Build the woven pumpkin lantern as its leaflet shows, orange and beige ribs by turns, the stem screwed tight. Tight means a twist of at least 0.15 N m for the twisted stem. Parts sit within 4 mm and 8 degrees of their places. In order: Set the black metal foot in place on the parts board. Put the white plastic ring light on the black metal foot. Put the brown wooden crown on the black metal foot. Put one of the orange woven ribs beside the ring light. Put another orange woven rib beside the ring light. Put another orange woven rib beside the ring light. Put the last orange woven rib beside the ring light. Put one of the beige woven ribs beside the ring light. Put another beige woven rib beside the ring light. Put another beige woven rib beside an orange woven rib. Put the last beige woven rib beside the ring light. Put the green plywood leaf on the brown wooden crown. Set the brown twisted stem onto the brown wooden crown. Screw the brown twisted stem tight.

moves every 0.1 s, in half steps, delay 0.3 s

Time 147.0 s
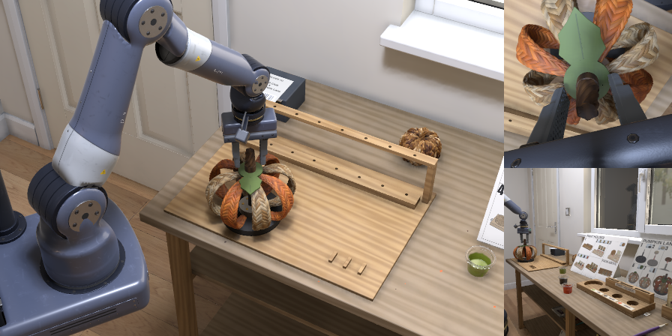C543 R492799581500600500401500485045e448680544

R458438466
R450450460500500500500
R454460462
R466472469
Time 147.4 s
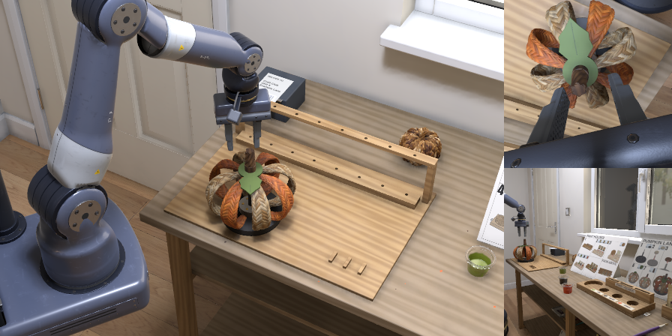C543 R488784578500600501401500485045e438674536

R480482482
hold
R499500497
R501500498
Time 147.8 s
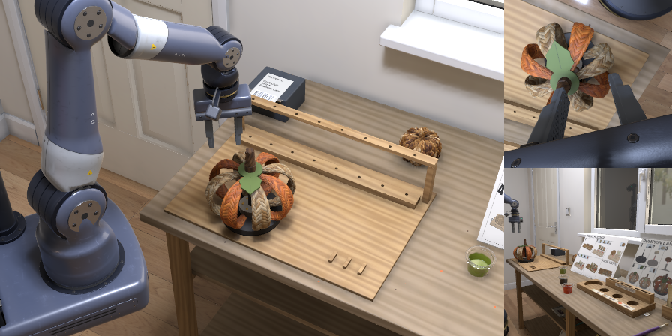C543 R479776571501600501401501485045e427669526

hold
hold
hold
R500500500
